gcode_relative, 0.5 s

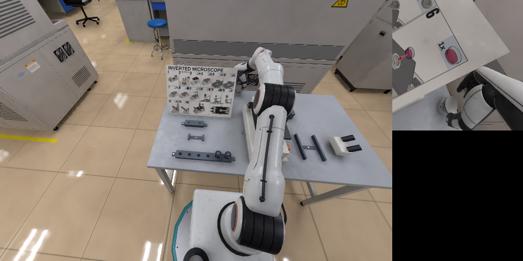R 907 -66 812, 11 -18 -98, 87 50 0, 44, tips 21 21 177, 21 112 178, 9 62 105, -14 57 94, -31 55 84. Base. Camera 16 162 1435, 59 5 -80, 9 -100 0

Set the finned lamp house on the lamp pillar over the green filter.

G91 G1 X0.7 Y-0.5 Z-1.4 A0.0 B0.0 C0.0 S44.5
